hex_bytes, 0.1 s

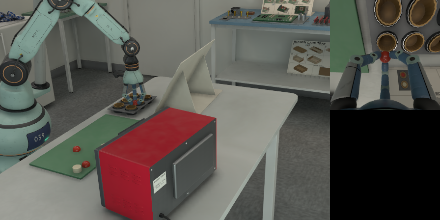R -169 705 1754, 0 100 -1, 84 0 55, 22, tips 0 -19 147, 17 10 147, -16 10 147. Base. Camera 1520, -2 40 92, 100 5 0

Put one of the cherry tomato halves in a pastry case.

9078857FE800800800F38800800800800800800800800800800800800
